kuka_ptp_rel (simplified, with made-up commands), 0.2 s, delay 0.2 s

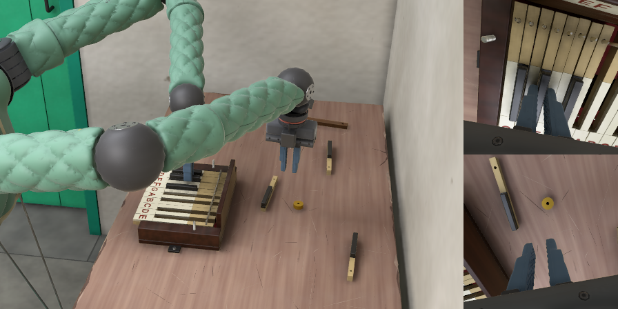R joints 107 15 -105 81 -73 82 -19, 850 84 143, 0 0 -100, 99 -14 0, 16. L joints 110 45 -113 128 -84 75 79, 595 135 62, -1 0 -100, -1 -100 0, 10. Torso joints 545. Base. Camera 892 -1284 1024, -11 84 -53, 99 13 1

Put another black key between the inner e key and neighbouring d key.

L: PTP_REL {A1 -0.05, A2 -0.02, A3 -0.04, A4 0.06, A5 -0.07, A6 0.00, A7 0.10}
L: GRIP(19.8)
